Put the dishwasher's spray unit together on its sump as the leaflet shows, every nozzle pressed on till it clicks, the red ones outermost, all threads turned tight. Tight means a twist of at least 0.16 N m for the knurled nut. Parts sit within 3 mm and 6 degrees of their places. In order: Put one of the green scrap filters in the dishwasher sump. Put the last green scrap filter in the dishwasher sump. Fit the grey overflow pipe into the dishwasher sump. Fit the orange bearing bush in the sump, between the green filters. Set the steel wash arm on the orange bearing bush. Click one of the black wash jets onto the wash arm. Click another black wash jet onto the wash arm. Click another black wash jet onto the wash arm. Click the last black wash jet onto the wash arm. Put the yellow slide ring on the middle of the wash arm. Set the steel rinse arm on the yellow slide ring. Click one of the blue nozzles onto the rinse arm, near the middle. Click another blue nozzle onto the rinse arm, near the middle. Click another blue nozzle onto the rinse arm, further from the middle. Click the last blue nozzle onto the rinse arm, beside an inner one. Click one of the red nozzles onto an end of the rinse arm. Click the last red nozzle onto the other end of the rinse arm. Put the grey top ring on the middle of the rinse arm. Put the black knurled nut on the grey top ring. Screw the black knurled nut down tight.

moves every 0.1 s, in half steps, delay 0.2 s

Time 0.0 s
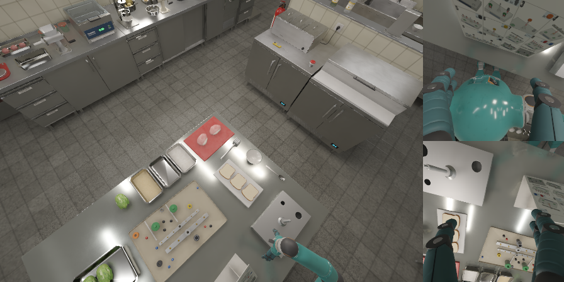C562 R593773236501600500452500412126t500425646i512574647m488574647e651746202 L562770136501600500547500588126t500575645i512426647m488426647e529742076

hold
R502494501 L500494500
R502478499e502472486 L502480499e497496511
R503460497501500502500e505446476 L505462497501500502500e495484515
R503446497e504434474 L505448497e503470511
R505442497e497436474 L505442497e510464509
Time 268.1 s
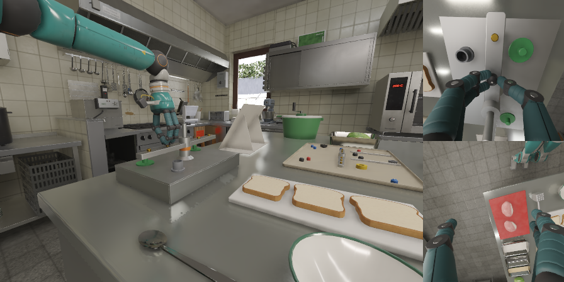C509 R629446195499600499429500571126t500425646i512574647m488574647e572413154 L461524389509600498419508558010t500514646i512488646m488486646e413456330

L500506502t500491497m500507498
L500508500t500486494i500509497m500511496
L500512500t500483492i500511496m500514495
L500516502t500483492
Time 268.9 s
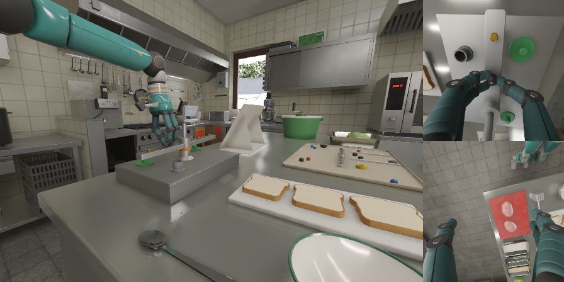C509 R629446195499600499429500571126t500425646i512574647m488574647e572413155 L461525389511599501419508558008t500513645i512488646m488486646e411456329

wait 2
L502522500
L502524500
hold
L500524502
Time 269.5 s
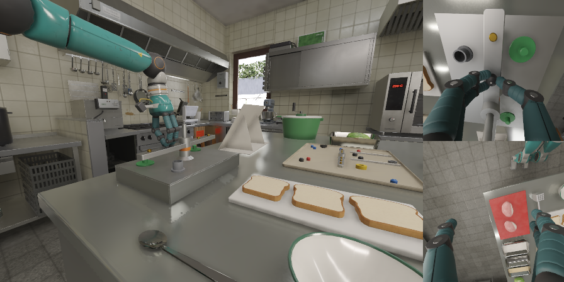C509 R629446195499600499429500571126t500425646i512574647m488574647e572413155 L461526389511599502419508558008t500512644i512488646m488486646e411456329

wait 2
L502516502494500504500t500486494m500513495
L502508502490500506500t500488495i500511496m500512496
L502498502492500504500t500489496i500509497m500511497
L500490502496500502500t500490496m500509497
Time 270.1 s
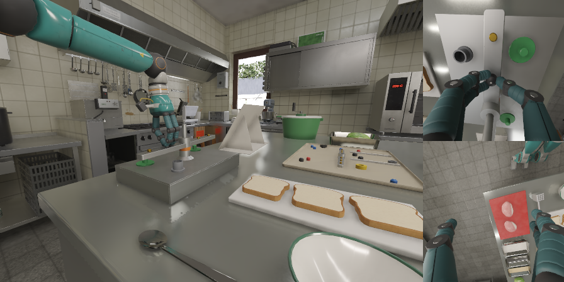C509 R629446195499600499429500571126t500425646i512574647m488574647e572413155 L461526389510600501419508558008t500512644i512488646m488486646e412456330

L500486502t500490496i500508497
L500490500t500490496i500507498m500508497
L502494500t500491496
Li500506498
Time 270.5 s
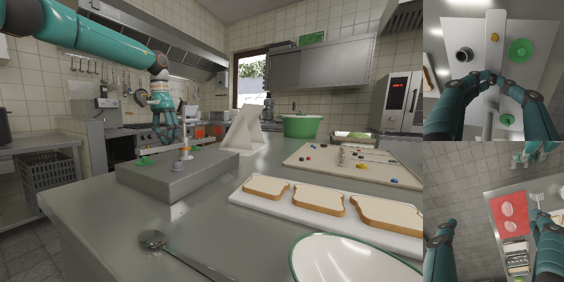C509 R629446195499600499429500571126t500425646i512574647m488574647e572413154 L461523389508600497418508557009t500513645i512488646m488486647e414456330

hold
Lm500507498
L500500500
L500508500
L500518498t500491497
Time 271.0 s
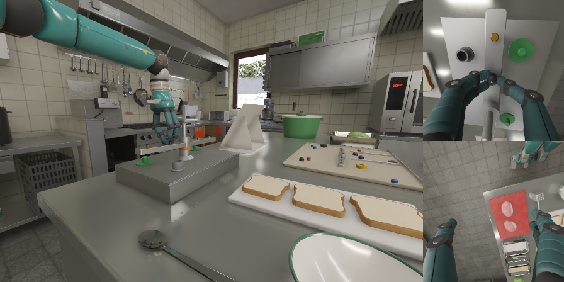C509 R629446195499600499429500571126t500425646i512574647m488574647e572413154 L461523389508600497418508557010t500514645i512488646m488486647e414456330

L500518498t500492497i500505498m500507498
L500510500t500493497
L500500500t500492497
L500496502t500491497i500506498
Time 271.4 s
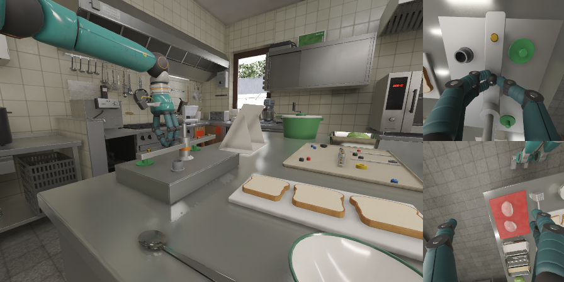C509 R629446195499600499429500571126t500425646i512574647m488574647e572413154 L461525389508600497418508557010t500513645i512488646m488486647e414457330

L500496502
L500498500
Lm500508497
hold
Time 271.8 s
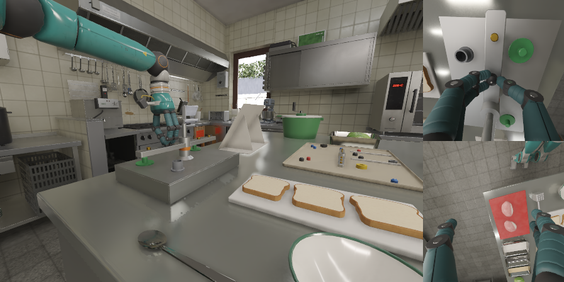C509 R629446195499600499429500571126t500425646i512574647m488574647e572413154 L461524389508600497418508557010t500513645i512487647m488485647e414457330

Lt500493497i500505498m500506498
Lt500498499i500502499m500502499
Lt500501500i500499500m500499500
Lt500502500i500498500m500498500
Lt500503500i500496500m500496500
Lt500504500i500495500m500496500
Lt500509500i500490500m500491500
Li500492500m500494500
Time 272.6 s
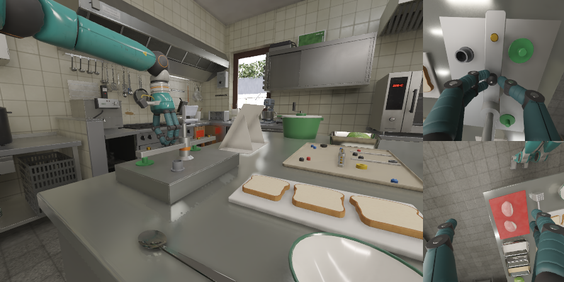C509 R629446195499600499429500571126t500425646i512574647m488574647e572413154 L461524389508600497418508557014t500516646i512485647m488483647e414457330

Li500495500
Lm500499500
hold
hold
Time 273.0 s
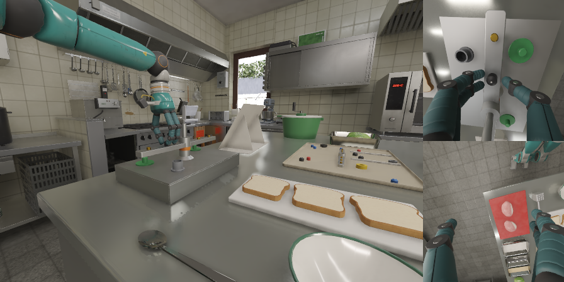C509 R629446195499600499429500571126t500425646i512574647m488574647e572413154 L461524389508600497418508557030t500524646i512477647m488476647e414457330

L500490500
L500478500
L500462500e502484498
L498452500
L498452500
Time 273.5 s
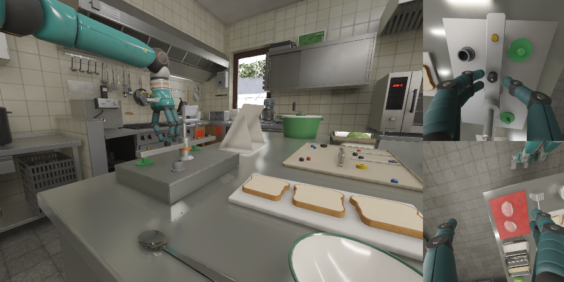C509 R629446195499600499429500571126t500425646i512574647m488574647e572413154 L461521389508600497418508557031t500525646i512477647m488476647e414456330

L498462500
L500480500
hold
hold
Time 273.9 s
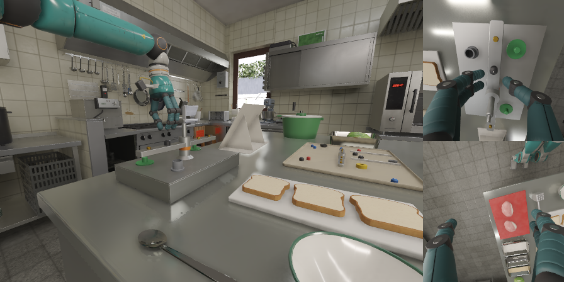C509 R629446195499600499429500571126t500425646i512574647m488574647e572413154 L461512389508600497418508557031t500525646i512477647m488476647e414453329

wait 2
B500498500
B500496500
B500495501
B501493501
